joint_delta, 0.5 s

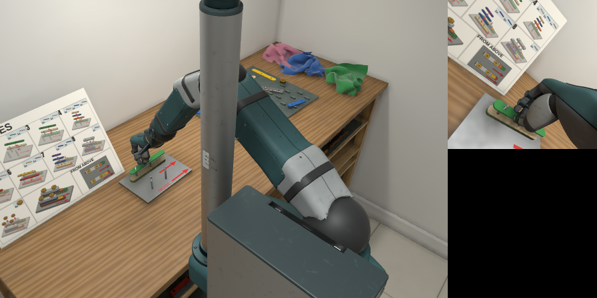R joints -82 59 83 -2 -1, 140 677 64, 2 5 -100, 12 99 5, 1, tips 15 38 123, 23 54 125, 6 54 123. Torso joints 719. Base. Camera -413 -145 924, 58 50 -64, 67 -74 3

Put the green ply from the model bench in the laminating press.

R500505497498500499t501506498i500496498m500500500 B500500500
